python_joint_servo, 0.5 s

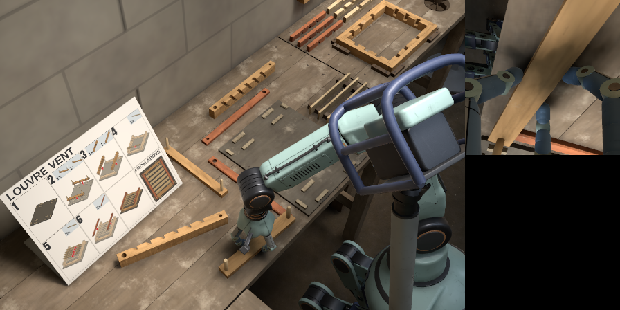R joints -46 5 111 -14 58 63, 303 271 21, -1 -5 -100, 99 -17 0, 49, tips 0 -32 147, 28 17 147, -28 17 147. Torso joints 54. Base. Camera -83 853 1260, 39 -49 -78, -78 -63 0
arm.servo_j([-0.803, 0.079, 1.944, -0.236, 1.010, 1.097])
arm.gripper.move(0.049)
arm.move_thumb(0.000, -0.032, 0.147)
arm.move_index(0.028, 0.017, 0.147)
arm.move_middle(-0.028, 0.017, 0.147)
torso.move(0.054)
base.move(0.000, 0.000, 0.000)

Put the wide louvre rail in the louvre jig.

arm.servo_j([-0.806, 0.063, 1.936, -0.235, 1.029, 1.094])
arm.gripper.move(0.028)
arm.move_thumb(0.000, -0.024, 0.144)
arm.move_index(0.021, 0.011, 0.144)
arm.move_middle(-0.020, 0.011, 0.143)
